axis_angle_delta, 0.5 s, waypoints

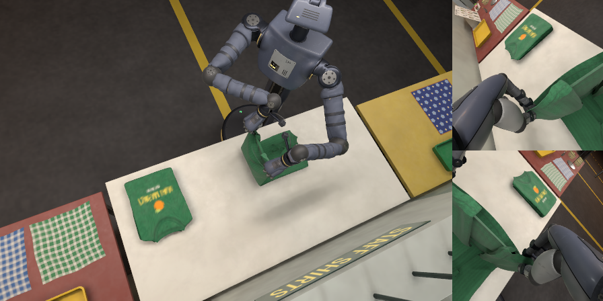R 429 77 306, -14 5 -99, 93 -33 -15, 1, tips 15 30 124, 21 46 124, 3 47 125, -13 47 122, -28 49 109. L 540 256 306, -13 9 -99, -82 56 16, 0, tips 14 -35 124, 21 -48 125, 8 -49 125, -13 -47 122, -27 -49 109. Base. Camera 1067 207 1584, -34 -13 -93, -59 80 11

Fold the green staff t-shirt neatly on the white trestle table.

right position: 0.8 -0.2 0.0; gripper: 0.0; thumb: 0.4 3.4 -1.4; index: -0.2 -1.7 -0.9; middle: 0.2 -0.9 -0.5; ring: 0.0 0.0 0.0; little: 0.0 0.0 0.0
left position: 0.9 -0.2 0.0; thumb: 0.5 -3.4 -1.5; index: -0.3 2.0 -1.1; middle: -0.3 1.0 -0.6; little: 0.0 0.0 0.0
base: -0.7 0.0 0.3
